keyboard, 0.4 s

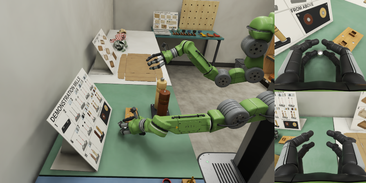R 102 466 1099, -89 44 -10, -11 0 99, 34, tips 18 -25 147, 18 25 146, -18 25 146, -18 -25 146. L -37 643 714, -61 53 59, 69 0 72, 5, tips 18 10 145, 18 -11 145, -18 -16 146, -18 16 146. Base. Camera 1480, 2 52 85, 100 -5 0

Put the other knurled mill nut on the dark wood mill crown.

L> d26 r70 w9 q7 x1
